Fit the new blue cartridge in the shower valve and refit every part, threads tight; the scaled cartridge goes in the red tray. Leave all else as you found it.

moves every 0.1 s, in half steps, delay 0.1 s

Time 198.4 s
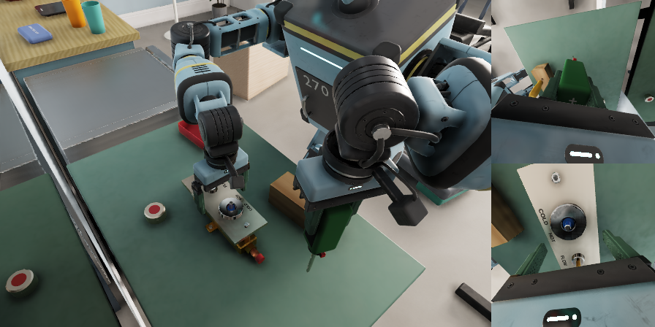C543 R493646373500600500422500438107e470586446 L533597322498600508404500471041e609561320

R513430491463500490460 L441500600546500513500e471514498
R521428491458500488461 L437500605548500515500e471516498
R527430491454500485460 L444498597544500514500
R532432490452500485460 L459496574535500510500
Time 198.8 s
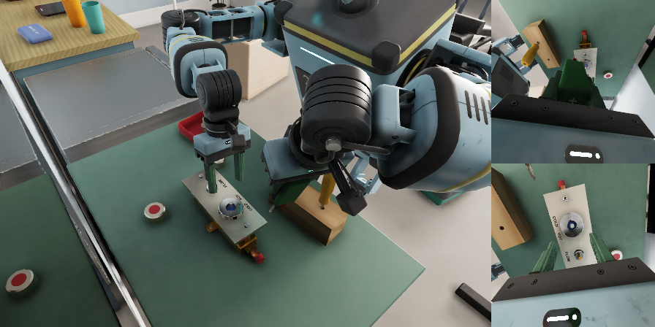C543 R498629371509594468421487440046e461582459 L519597345487589543404500472041e601566320

R536432491452500487460 L472496548523498506500
R537432494452500487468 L486496521512498503500
R539432494452500487500 L496498505504500501500
R539432494454500487500
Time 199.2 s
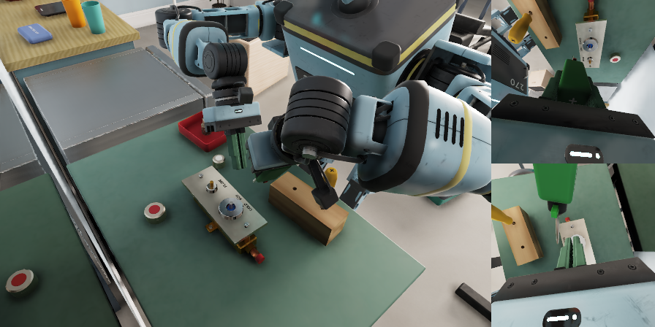C543 R504616370517578440419477446000e457583467 L515597352484584552404500471041e599568320

R537440496458500486500
R530454498468500489500
R520472495479500494500
R513496485
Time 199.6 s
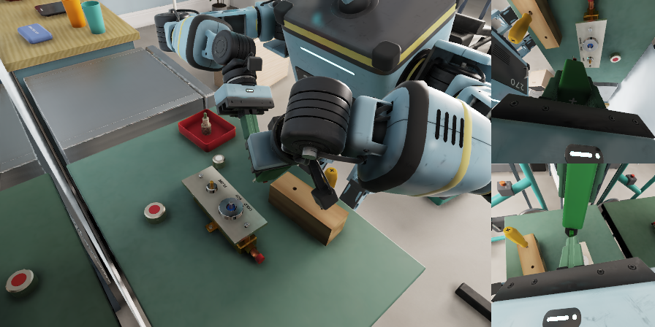C543 R512604369523557421417470454000e455588473 L515597352485584552404500471041e599568320

R508512479
R506514479e504504485
R504512485e503500488
R505508489
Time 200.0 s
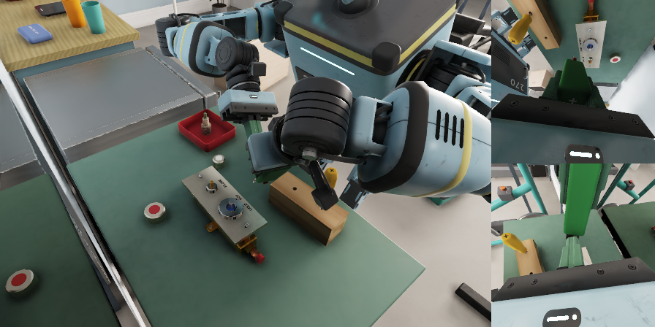C543 R513606365524555420417469454000e456590470 L515597351485584552404500471041e599568320

R503508488
R503506490 L502498501502500501500
R502506492
hold
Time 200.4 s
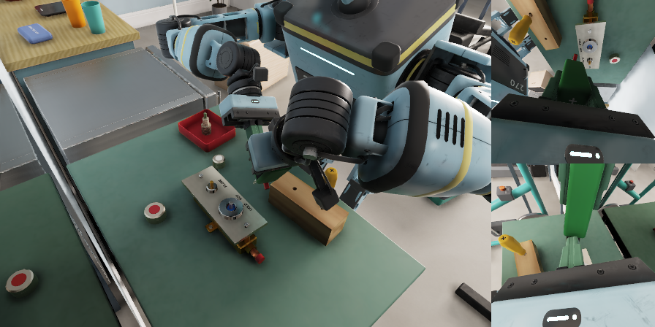C543 R514607363524555420417469454000e456590469 L515597351485584551404500471041e599568320

R499504496500500500500
hold
hold
R496492513 L498484506502502501500
R489480532 L496476507496502499500
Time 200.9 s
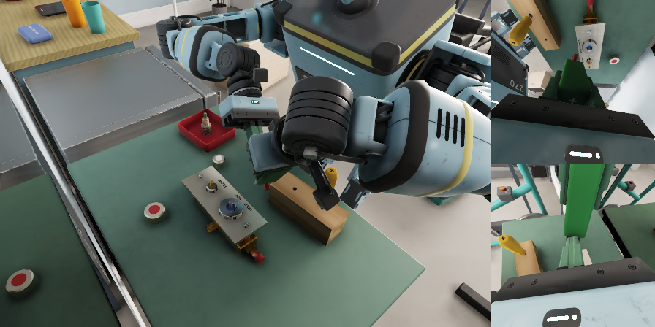C543 R514607363524555420417469454000e456590469 L515597351485585551404500471041e599568320

R478466556 L490484506487500496500
R467462574 L486496506479500494500
R448472581e479484598 L478508511467500491500
R434488579e484490608 L472516511460500489500
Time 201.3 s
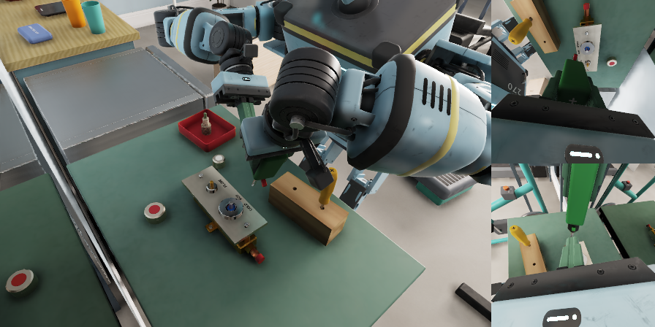C543 R508600376524555420417469454000e453588479 L513595352488591540404500472041e595564321

R425498575 L468518512456500488500
R422508572 L470518510456500488500e439458539
R421512569 L477514508463500490500e451464536
R422512570 L486510506475500493500e466478526
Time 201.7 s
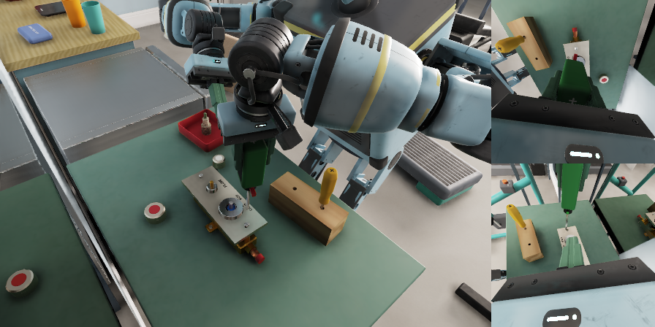C543 R491600392523555420417469454000e451588503 L506600355497600509404500472041e583555328

R423510568 L493504502488500497500
R421512567
R421512569
R421510569500498500500 L500498500500500500500
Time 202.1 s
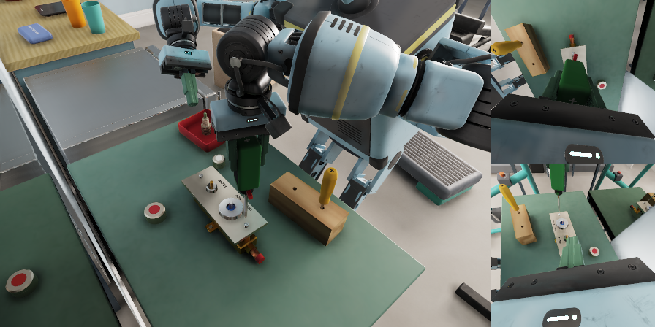C543 R472603409523555420416469455000e456591528 L505601355500600501404500472041e578553332

R424510566
R429510561
R445508547
R464506532
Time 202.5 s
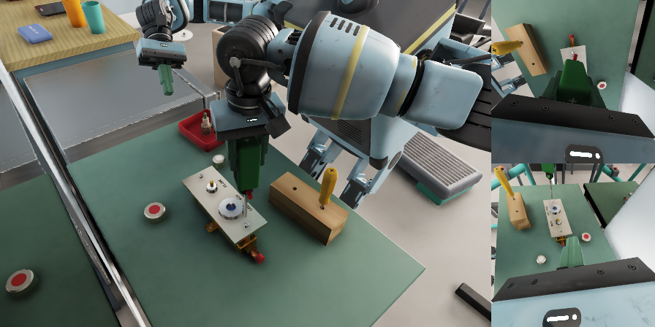C543 R457604421524554420417469454000e460592537 L504601355500600500404500472041e578553332

R483504516
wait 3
R500500500
hold
L503508497
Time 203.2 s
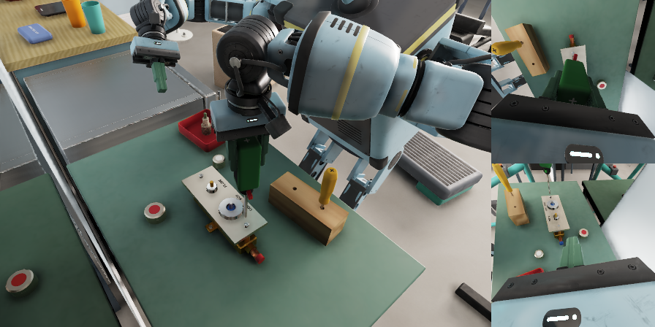C543 R454605424524555420417469454000e462593540 L504601355500600500404500472041e578553332

L504518493
L502520494
L501518498
L499516502
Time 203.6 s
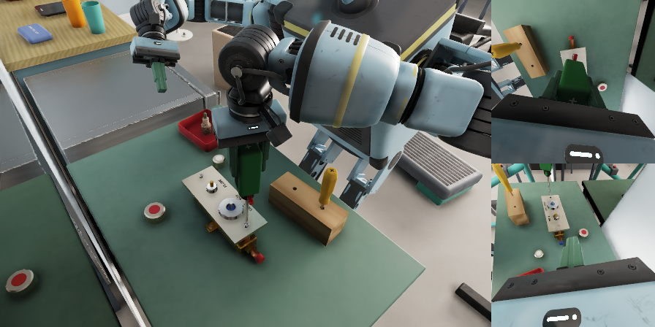C543 R454605424524555420417469454000e462593540 L505604354500600500404500472041e579554331

L499516502
hold
L500516500
hold
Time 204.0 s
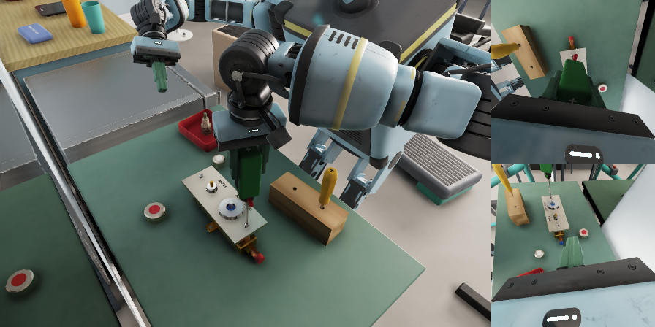C543 R454605424524555420417469454000e462592540 L505605355500600500404500471041e579555330

hold
hold
hold
hold
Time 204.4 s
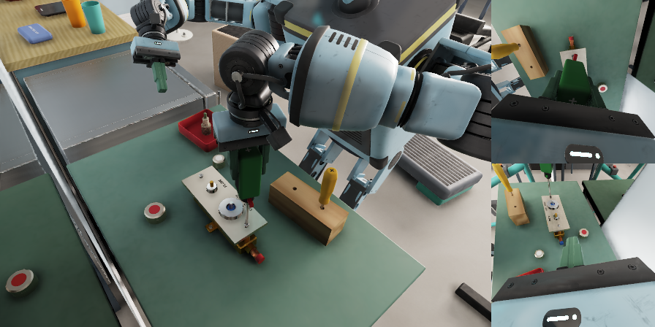C543 R454605424524555420417469454000e462593540 L505606354500600500404500471041e579555330

hold
hold
L500516500
hold
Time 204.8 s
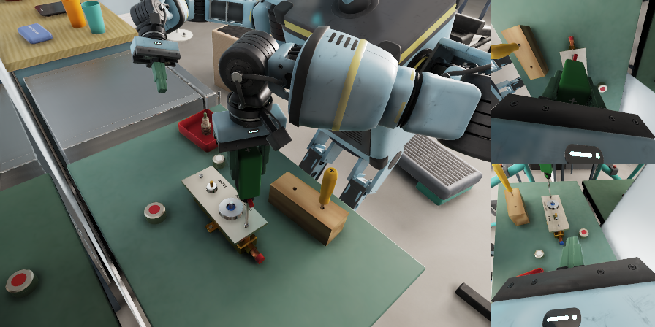C543 R454605424524555420417469454000e462593540 L505606354500600500404500471041e579555330

hold
L498516499
hold
hold
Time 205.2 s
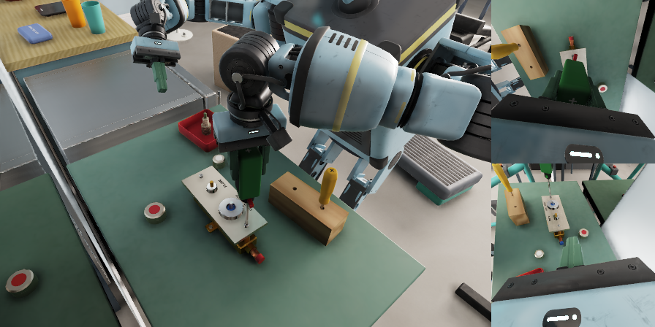C543 R454605424524555420417469454000e462593540 L505606354500600500404500471041e579555330

L500516500
hold
L500516500
hold
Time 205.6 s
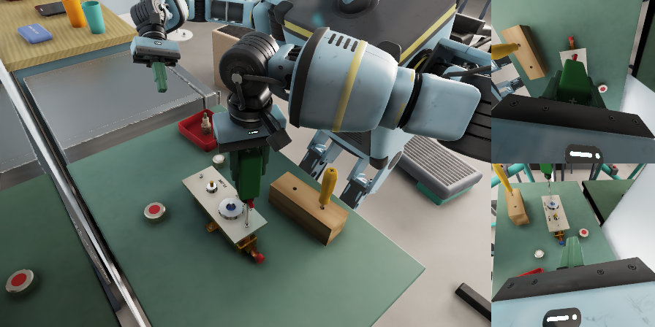C543 R454605424524555420417469454000e462593540 L505606354500600500404500471041e579555330

L498516499
hold
L500516500
L500516500
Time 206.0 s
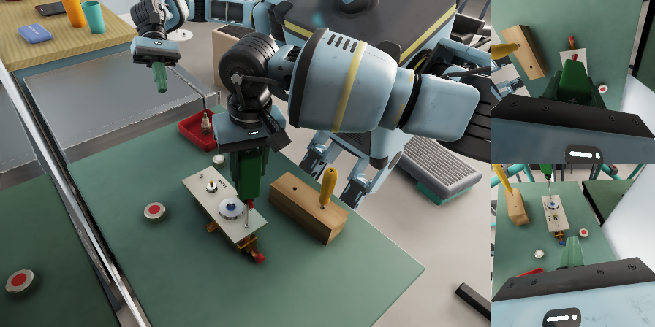C543 R454605424524555420417469454000e462593540 L505606354500600500404500471041e579555330

hold
L498516499
hold
L500516500
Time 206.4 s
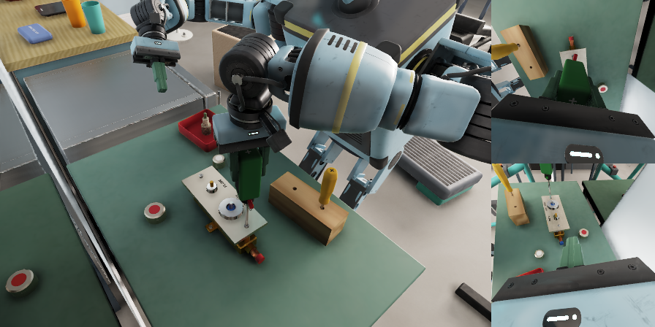C543 R454605424524555420417469454000e462593540 L505607354500600500404500471041e579555330

L500516500
hold
hold
hold
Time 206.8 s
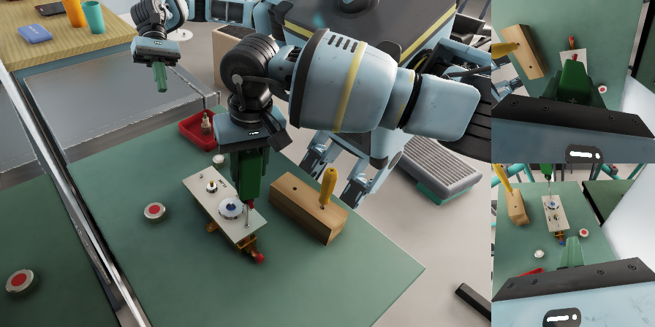C543 R454605424524555420417469454000e462593540 L505607354500600500405499470041e579555330

L498496499
L498478501
L495458505
L489442516e488470520
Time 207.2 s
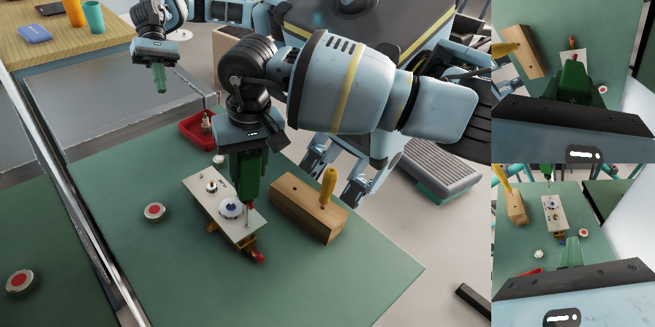C543 R454605423524555420417469454000e462593540 L505606354501600500404501470041e579556330

L474452541e468470533
Re500494500 L455476558e447482541
L441488569e437488549
L440492575e433492554
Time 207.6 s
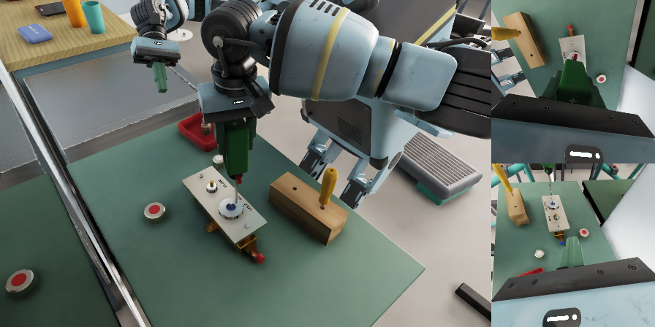C543 R454605424524555420417469454000e462591541 L496596366500600500404500472041e568549339

L441500577e432498558
L441502577e435500563
L440506575e438504566
L443512569
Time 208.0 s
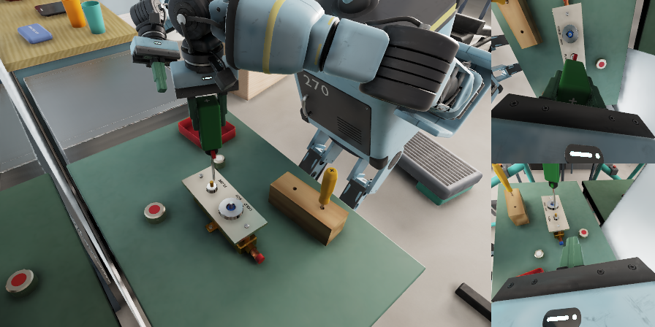C543 R454605424524555420417469454000e462592540 L482597383500600501404500472041e554550353

L458514553
L474516534
L487508515
hold
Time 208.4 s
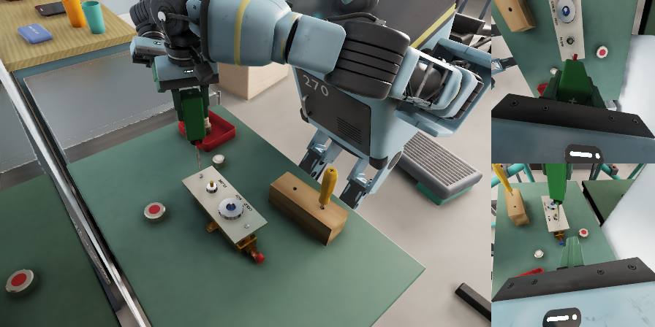C543 R454605424524555420417469454000e462592541 L476600391500600500404500472041e547552361

R500500500 L500498500
hold
hold
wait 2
L501510502
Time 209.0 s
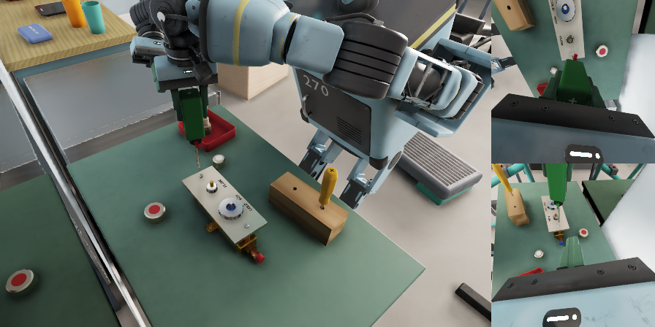C543 R454605424524555420417469454000e462592541 L476600391500600501404500472041e547552361

L503520505
L503522503
L502520501
L500518500
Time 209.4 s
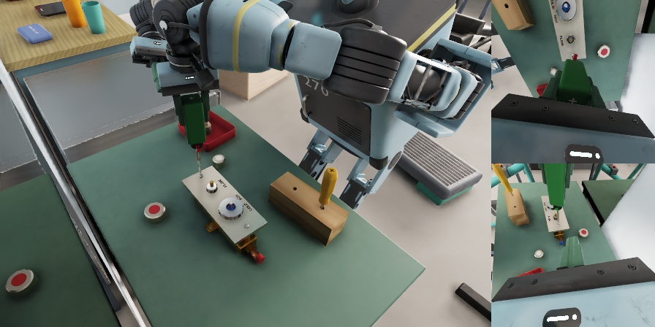C543 R454605424524555420417469454000e462592541 L476604392500600501404500472041e547554360

L500516500
L500518500
L498518499
hold
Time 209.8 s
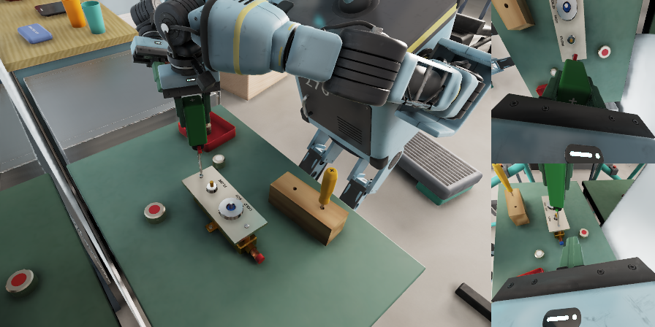C543 R454605424524555420417469454000e462591541 L477605392500600500404500471041e547555359

L496518501
hold
hold
hold
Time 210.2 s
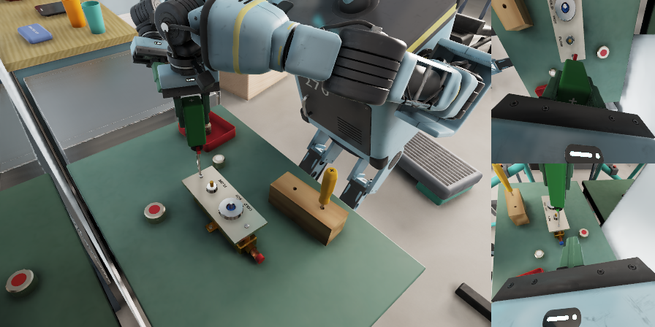C543 R454605424524555420417469454000e462592541 L476605392499600500404499471041e546555359

L498516499501500498500
L496516501
hold
L501512502
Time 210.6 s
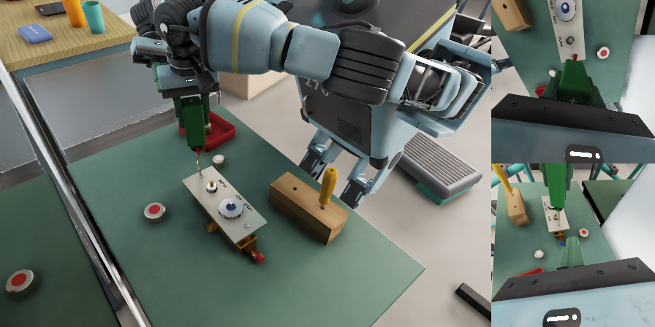C543 R454605424524555420417469454000e462592541 L476605392500600500404500471041e546555360

L501500498
L498486499e503488505
L498472501e504482507
L499466502
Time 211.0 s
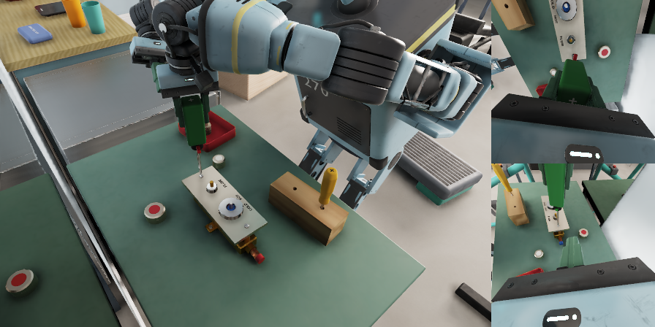C543 R454605424524555420417469454000e462592540 L476604392500600500404500471041e546554360

L502478501
hold
hold
hold
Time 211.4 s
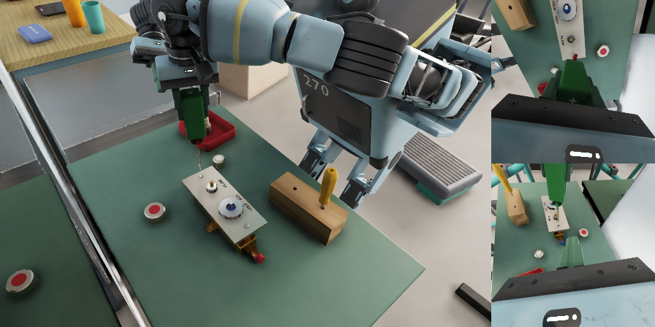C543 R454605424524555420417469454000e462591541 L476600392500600500404500471041e547552361

hold
L499498502
hold
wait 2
L500510500
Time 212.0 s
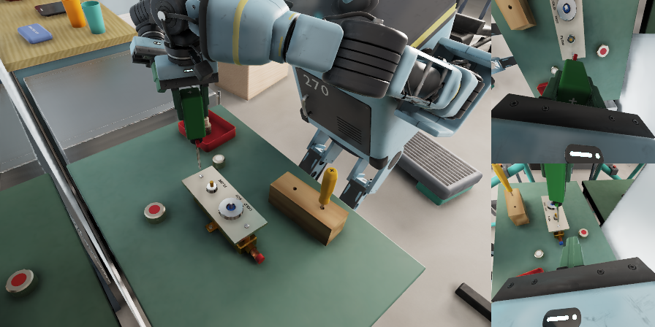C543 R454605424524555420417469454000e462591541 L476600392500600500404500471041e547552361

L499522502
L500526500
L500522500
L500520500
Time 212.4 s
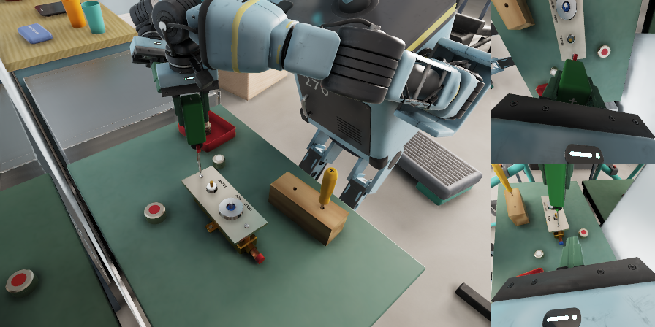C543 R454605424524555420417469454000e462591541 L476605392500600501404500471041e546554360

L502518501
hold
L498520499
hold
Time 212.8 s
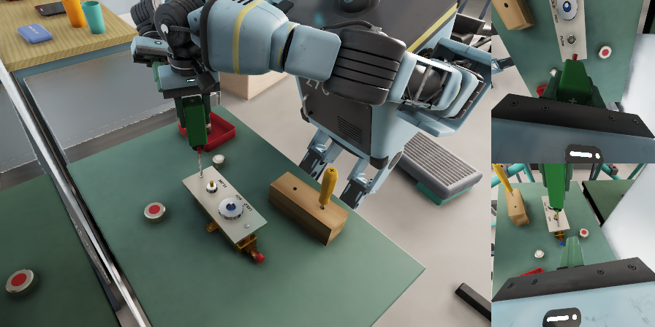C543 R454605424524555420417469454000e462591541 L476605392501600500404501471041e546555360

hold
hold
hold
hold
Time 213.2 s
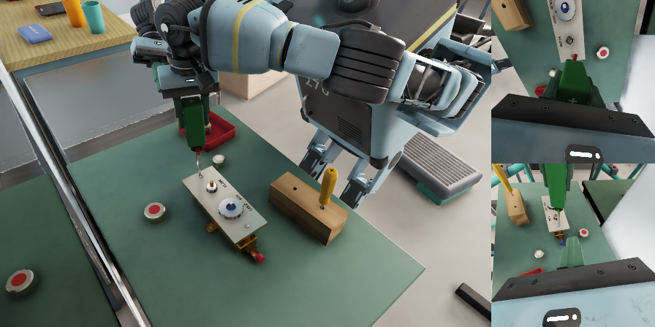C543 R454605424524555420417469454000e462591541 L476605392499600499404499471041e546554360

hold
hold
hold
L501500504
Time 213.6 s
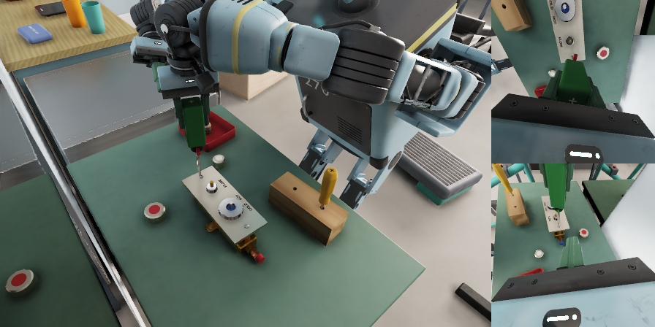C543 R454605424524555420417469454000e462591541 L476606392499600500404499471041e546555360

L500484500
L498470499
L500464500
L502476501
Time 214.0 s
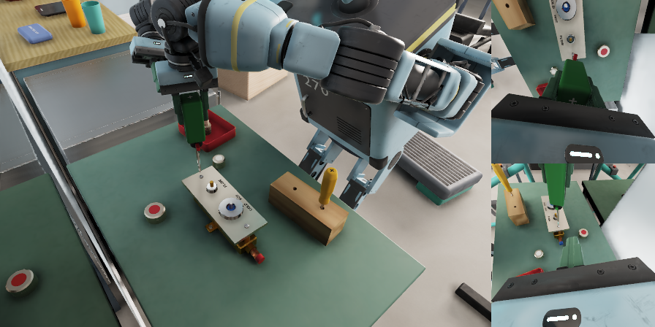C543 R454605424524555420417469454000e462591541 L476602392500600501404500471041e546554360

Le503490505
hold
hold
hold
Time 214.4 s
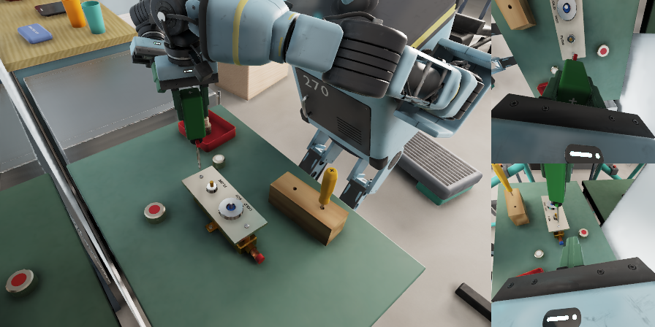C543 R454605424524555420417469454000e462592540 L476600392500600501404500471041e547552361

hold
hold
L500510500
L500522500
L500526500
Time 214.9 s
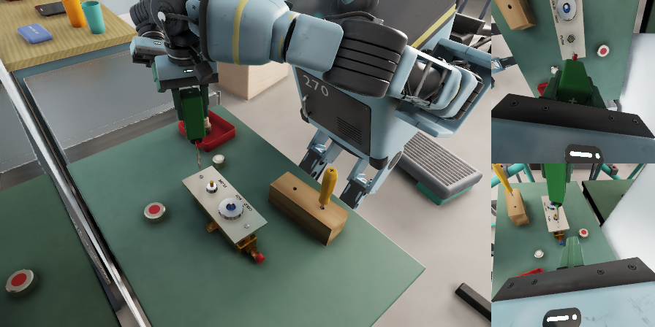C543 R454605424524555420417469454000e462592541 L476601392500600500404500471041e547552361

L502522501
L502520501
L500516500
L500514500
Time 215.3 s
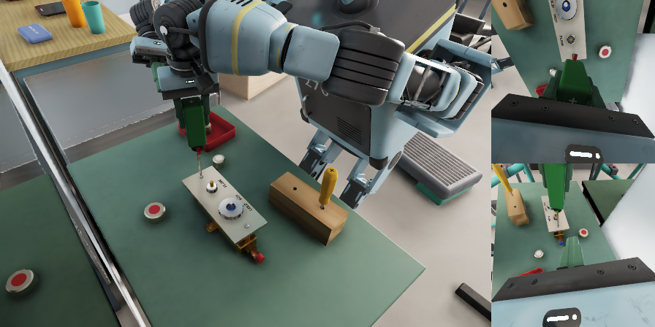C543 R454605424524555420417469454000e462592541 L476606392500600501404500471041e546555360

hold
hold
hold
hold
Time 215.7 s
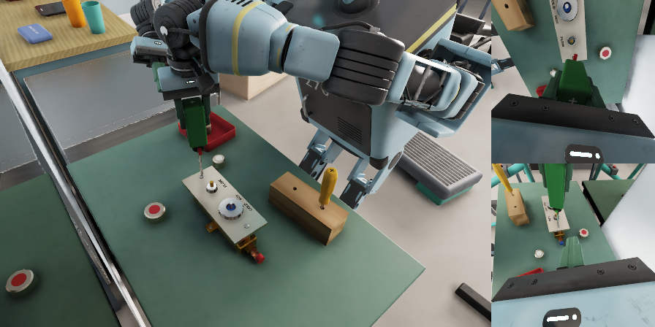C543 R454605424524555420417469454000e462592540 L476606392501600500404501471041e546555360

hold
L499508502502500501500
hold
hold
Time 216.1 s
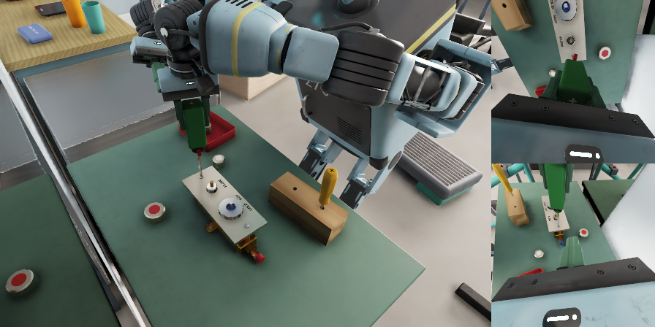C543 R454605424524555420417469454000e462592540 L476607392500600499404500471041e546555360

L498504501
L498492501
L498476501
L499462502
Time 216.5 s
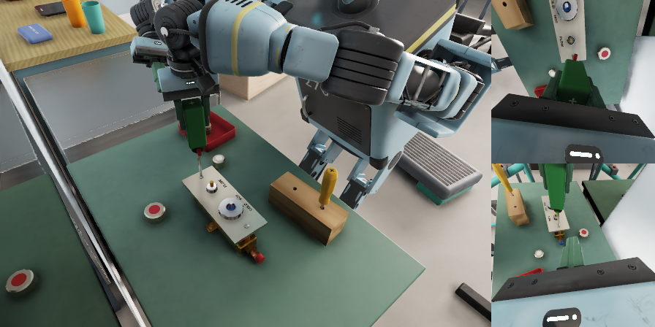C543 R454605424524555420417469454000e462592540 L476607392500600499405500469041e546555360

L501456502
L502478501
hold
hold
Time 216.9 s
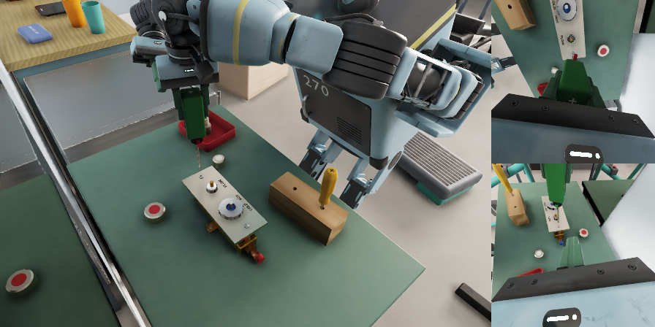C543 R454605424524555420417469454000e462592541 L476600392500600500404500472041e546553361

hold
hold
hold
hold
L499510502
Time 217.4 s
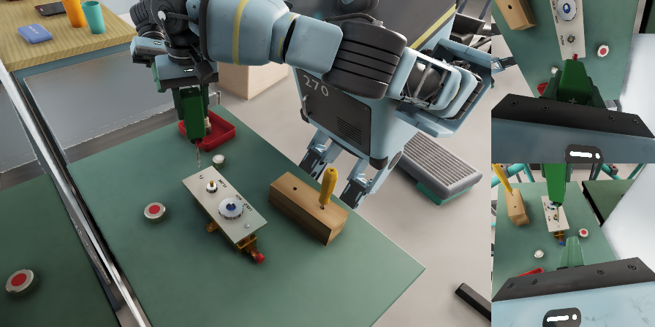C543 R454605424524555420417469454000e462592541 L476600392500600500404500471041e546553361

L499522502e501502498
L500526500
L500522500
L502520501
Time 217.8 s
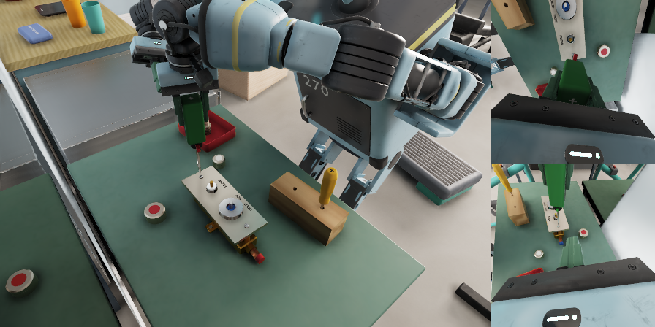C543 R454605424524555420417469454000e462592541 L476605392500600500404500471041e546554360

L500516500
L500514500
hold
hold
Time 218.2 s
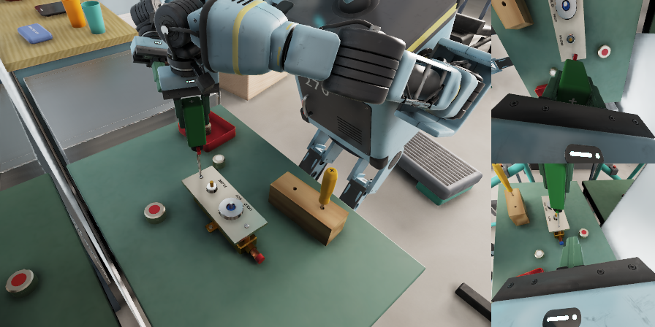C543 R454605424524555420417469454000e462591541 L476606392499600500404499471041e546554360

hold
hold
hold
hold
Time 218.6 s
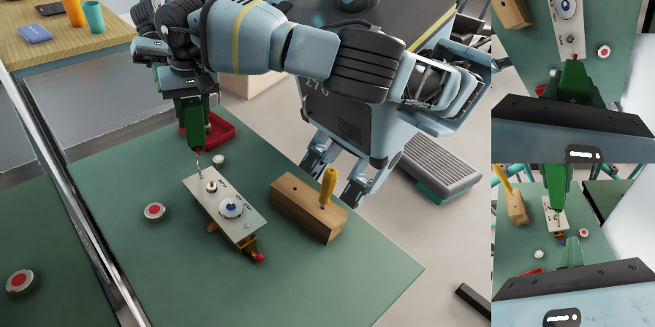C543 R454605424524555420417469454000e462592540 L476606392499600500404499471041e546554360

hold
hold
L500498500
L500482500
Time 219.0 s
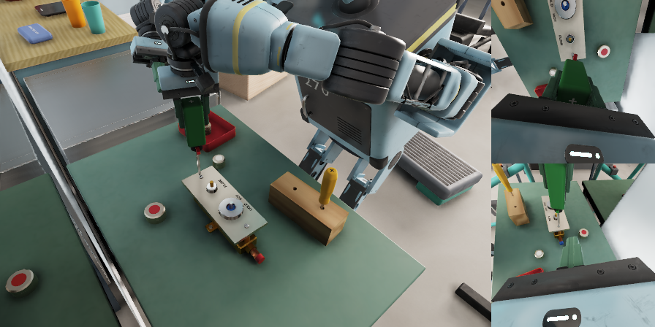C543 R454605424524555420417469454000e462592540 L476606392499600500404499471041e546554360

L500468500
L502464501
L502478501
hold
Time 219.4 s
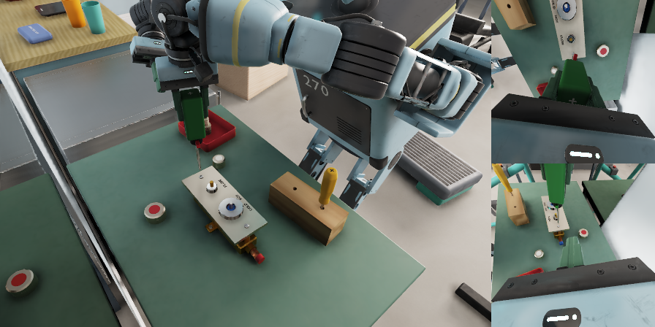C543 R454605424524555420417469454000e462592540 L476600392500600500404500471041e546553361

hold
hold
hold
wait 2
L500506500
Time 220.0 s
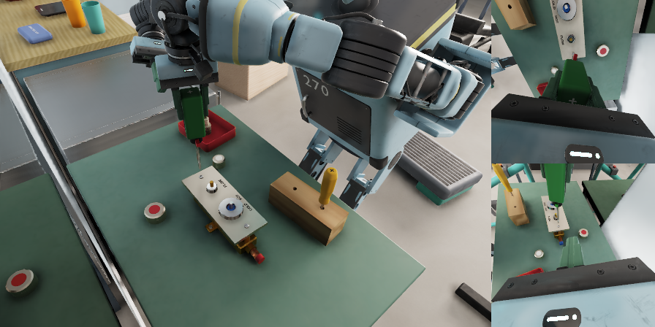C543 R454605424524555420417469454000e462592541 L476600392500600500404500471041e546552361

L502512499
L503514497
L501514498
L500516500
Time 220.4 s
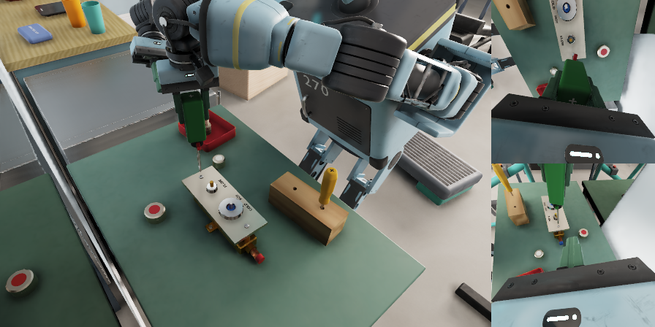C543 R454605424524555420417469454000e462592541 L476603392500600500404500471041e547553360

L500518500
L501518498
L501516498
hold
